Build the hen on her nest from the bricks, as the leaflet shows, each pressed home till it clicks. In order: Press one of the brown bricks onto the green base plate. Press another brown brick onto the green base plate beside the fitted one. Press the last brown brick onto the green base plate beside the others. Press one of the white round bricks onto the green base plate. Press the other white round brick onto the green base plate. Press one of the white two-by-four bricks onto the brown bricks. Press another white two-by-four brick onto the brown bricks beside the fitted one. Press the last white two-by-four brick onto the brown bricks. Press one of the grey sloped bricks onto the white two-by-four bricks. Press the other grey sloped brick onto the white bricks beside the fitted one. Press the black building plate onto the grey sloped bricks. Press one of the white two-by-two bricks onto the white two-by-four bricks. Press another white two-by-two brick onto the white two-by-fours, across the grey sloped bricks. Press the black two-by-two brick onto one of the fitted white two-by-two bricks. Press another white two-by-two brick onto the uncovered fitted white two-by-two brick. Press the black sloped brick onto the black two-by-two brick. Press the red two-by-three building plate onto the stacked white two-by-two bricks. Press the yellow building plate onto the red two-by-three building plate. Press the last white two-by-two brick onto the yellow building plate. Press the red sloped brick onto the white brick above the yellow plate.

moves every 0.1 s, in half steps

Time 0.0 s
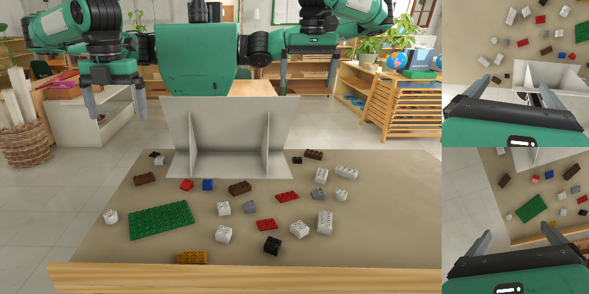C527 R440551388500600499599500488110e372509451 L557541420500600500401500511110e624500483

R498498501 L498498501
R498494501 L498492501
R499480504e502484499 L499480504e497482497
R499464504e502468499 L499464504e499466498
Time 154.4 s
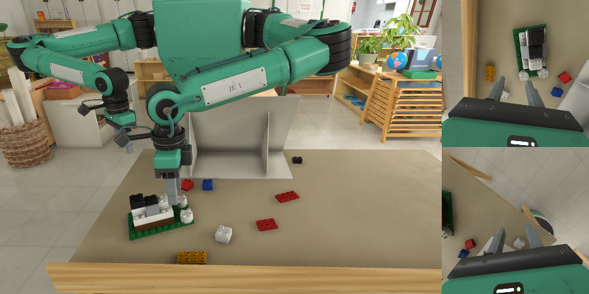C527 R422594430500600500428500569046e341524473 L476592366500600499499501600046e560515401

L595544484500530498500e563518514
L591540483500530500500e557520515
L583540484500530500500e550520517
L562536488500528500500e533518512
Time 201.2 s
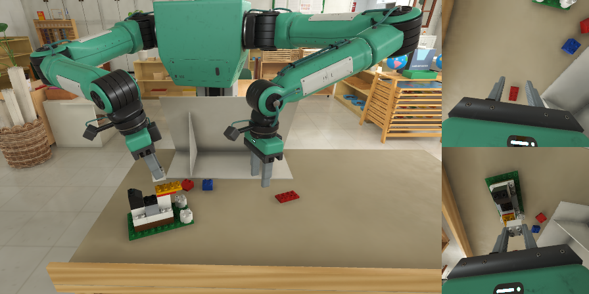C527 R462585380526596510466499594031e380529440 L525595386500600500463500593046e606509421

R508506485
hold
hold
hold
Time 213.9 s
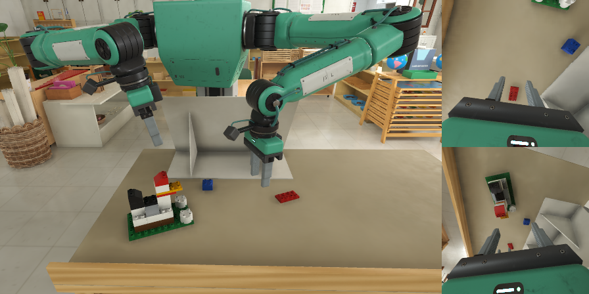C527 R461564389519598507465500594071e376518441 L525594386500600500463500593046e606509421

R486462549
R492478527
R499492510
hold
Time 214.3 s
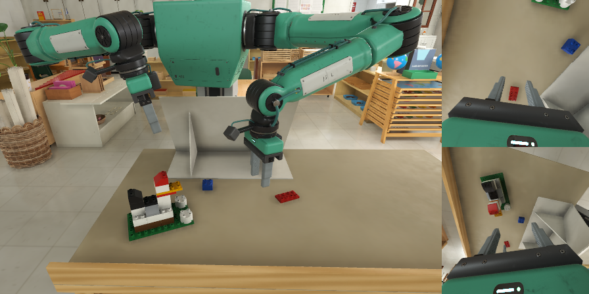C527 R459559395519598507465500594071e372516443 L525594386500600500463500593046e606509421

hold
hold
hold
hold
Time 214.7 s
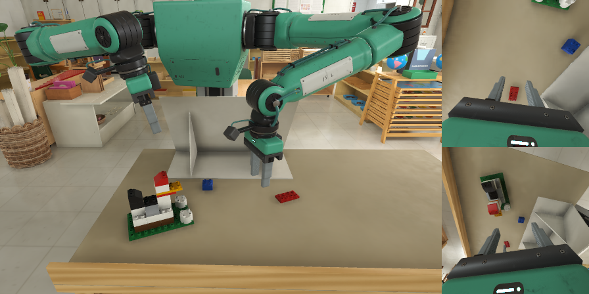C527 R459559395519598508465500594071e372516443 L525594386500600500463500593046e606509421

hold
hold
hold
hold
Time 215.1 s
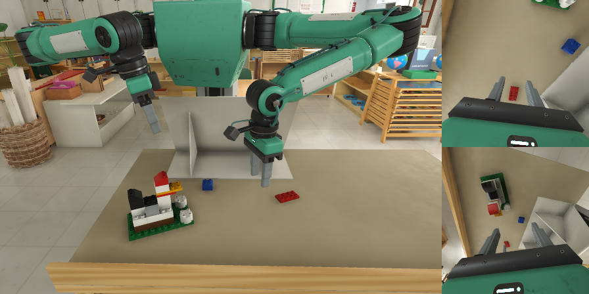C527 R459559395519598508465500594071e372516443 L525594386500600500463500593046e606509421

done
